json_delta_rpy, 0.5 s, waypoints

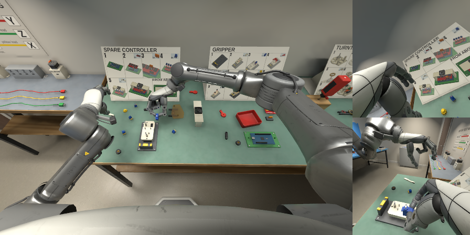R 531 92 967, -50 6 -87, 10 99 2, 0, tips 18 40 122, 19 64 123, 7 49 68, -11 47 60. L 550 310 1040, 49 8 -87, -86 -15 -49, 69, tips 12 -8 134, 26 -94 135, 7 -93 135, -11 -43 71. Base. Head 0 55. Camera 129 5 1530, 57 0 -82, 0 -100 0

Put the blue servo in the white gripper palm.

{"right": {"position": {"x": -0.3, "y": -1.4, "z": 0.3}, "rotation": {"roll": 0.1, "pitch": 0.0, "yaw": 0.0}, "thumb": {"thumb_x": 0.0, "thumb_y": 7.0, "thumb_z": -2.6}, "index": {"index_x": 1.6, "index_y": -6.2, "index_z": -2.9}, "middle": {"middle_x": 0.0, "middle_y": 0.1, "middle_z": 0.0}, "ring": {"ring_x": 0.0, "ring_y": 0.0, "ring_z": -0.1}}, "left": {"position": {"x": -0.3, "y": -1.5, "z": 0.7}, "rotation": {"roll": 0.1, "pitch": 0.0, "yaw": 0.0}, "thumb": {"thumb_x": 0.4, "thumb_y": 0.5, "thumb_z": 0.0}, "index": {"index_x": 0.0, "index_y": -0.1, "index_z": 0.0}, "middle": {"middle_x": 0.0, "middle_y": -0.1, "middle_z": 0.0}, "ring": {"ring_x": 0.0, "ring_y": 0.0, "ring_z": -0.2}}, "base": {"forward": 11.1, "left": 51.4, "turn_left": 0.1}, "head": {"pan": 0.1, "tilt": 0.0}}
